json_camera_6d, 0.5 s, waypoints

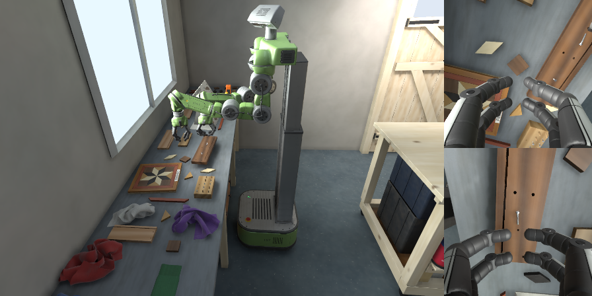R -100 -85 1729, 5 86 51, -100 2 7, 16, tips 18 -16 131, 18 16 131, -18 16 131, -18 -16 131. L -240 -59 1572, 5 86 51, 97 -16 18, 15, tips 19 15 146, 18 -16 146, -18 -16 146, -18 15 146. Base. Camera 1729, -5 -86 -51
{"right": {"position": [-0.100, -0.085, 1.729], "rotation": [-0.051, 0.514, -0.856, -0.997, 0.017, 0.069], "gripper": 0.016, "thumb": [0.018, -0.016, 0.131], "index": [0.018, 0.016, 0.131], "middle": [-0.018, 0.016, 0.131], "ring": [-0.018, -0.016, 0.131]}, "left": {"position": [-0.240, -0.059, 1.572], "rotation": [-0.237, -0.488, 0.840, 0.970, -0.161, 0.180], "gripper": 0.015, "thumb": [0.019, 0.015, 0.146], "index": [0.018, -0.016, 0.146], "middle": [-0.018, -0.016, 0.146], "ring": [-0.018, 0.015, 0.146]}, "base": [0.000, 0.000, 0.000]}

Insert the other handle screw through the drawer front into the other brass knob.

{"right": {"position": [-0.095, -0.038, 1.759], "rotation": [-0.051, 0.513, -0.857, -0.997, 0.018, 0.071], "gripper": 0.017, "thumb": [0.018, -0.016, 0.131], "index": [0.018, 0.016, 0.131], "middle": [-0.018, 0.016, 0.131], "ring": [-0.018, -0.016, 0.131]}, "left": {"position": [-0.240, -0.059, 1.572], "rotation": [-0.237, -0.488, 0.840, 0.970, -0.162, 0.180], "gripper": 0.015, "thumb": [0.019, 0.016, 0.146], "index": [0.018, -0.016, 0.146], "middle": [-0.018, -0.016, 0.146], "ring": [-0.018, 0.015, 0.146]}, "base": [0.000, 0.000, 0.000]}
